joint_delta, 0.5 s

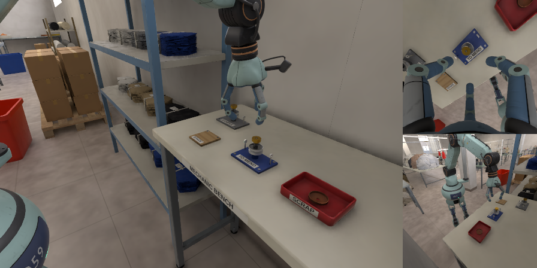R joints -18 33 79 -4 52 159, 580 191 158, 16 4 -99, -74 -66 -15, 70, tips 0 -43 146, 37 21 146, -37 22 147. Torso joints 286. Base. Camera 370 -346 390, 13 88 -46, 99 -16 -3

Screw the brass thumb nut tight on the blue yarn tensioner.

R502392650503369409501t500499500i500500500m500500500 B500500500
